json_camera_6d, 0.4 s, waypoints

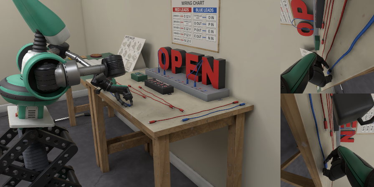R -67 61 1651, 48 82 -32, 80 -27 53, 10, tips 13 30 124, 15 66 125, 6 44 74, -10 40 66, -22 39 59. L -217 -29 1955, -35 51 78, -80 26 -53, 11, tips 13 -29 124, 15 -66 125, 7 -44 74, -10 -40 66, -21 -39 60. Base. Camera 578, -6 -95 -31
{"right": {"position": [-0.067, 0.061, 1.651], "rotation": [-0.346, 0.510, 0.788, 0.804, -0.272, 0.529], "gripper": 0.010, "thumb": [0.013, 0.030, 0.124], "index": [0.015, 0.066, 0.125], "middle": [0.006, 0.044, 0.074], "ring": [-0.010, 0.040, 0.066], "little": [-0.022, 0.039, 0.059]}, "left": {"position": [-0.217, -0.029, 1.955], "rotation": [0.477, 0.819, -0.319, -0.805, 0.261, -0.534], "gripper": 0.011, "thumb": [0.013, -0.029, 0.124], "index": [0.015, -0.066, 0.125], "middle": [0.007, -0.044, 0.074], "ring": [-0.010, -0.040, 0.066], "little": [-0.021, -0.039, 0.060]}, "base": [0.000, 0.000, 0.000]}

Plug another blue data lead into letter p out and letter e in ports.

{"right": {"position": [-0.067, 0.063, 1.652], "rotation": [-0.348, 0.509, 0.787, 0.803, -0.271, 0.530], "gripper": 0.004, "thumb": [0.015, 0.034, 0.124], "index": [0.015, 0.061, 0.125], "middle": [0.006, 0.044, 0.074], "ring": [-0.010, 0.040, 0.065], "little": [-0.021, 0.039, 0.059]}, "left": {"position": [-0.218, -0.028, 1.956], "rotation": [0.477, 0.819, -0.319, -0.804, 0.259, -0.535], "gripper": 0.000, "thumb": [0.016, -0.043, 0.121], "index": [0.017, -0.053, 0.122], "middle": [0.007, -0.044, 0.072], "ring": [-0.010, -0.040, 0.064], "little": [-0.021, -0.039, 0.058]}, "base": [0.000, 0.000, 0.000]}
